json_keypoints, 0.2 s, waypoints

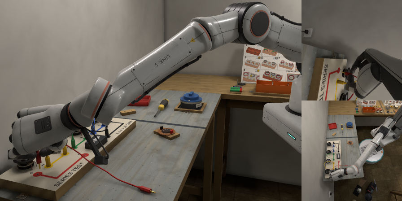R 922 181 885, 32 -69 -64, 92 38 6, 0, tips 26 51 155, 27 78 157, 10 64 89, -15 61 80, -32 59 72. Base. Camera 641 865 1232, -4 -96 -29, -100 4 -2
{"arm": {"points": [883.5, 264.0, 962.6, 913.1, 177.0, 884.8, 931.6, 184.5, 885.9], "thumb": [25.7, 51.3, 154.7], "index": [26.8, 78.3, 157.2], "middle": [9.5, 63.6, 89.2], "ring": [-14.8, 61.1, 79.6], "little": [-31.6, 59.3, 72.1]}, "base": [0.0, 0.0, 0.000]}

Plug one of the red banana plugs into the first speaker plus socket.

{"arm": {"points": [888.4, 261.5, 958.0, 919.5, 174.7, 880.5, 938.4, 182.5, 881.9], "thumb": [26.5, 61.0, 149.9], "index": [27.5, 70.6, 153.0], "middle": [9.5, 64.1, 90.0], "ring": [-14.3, 60.4, 79.9], "little": [-31.0, 59.2, 72.4]}, "base": [0.0, -0.1, 0.000]}
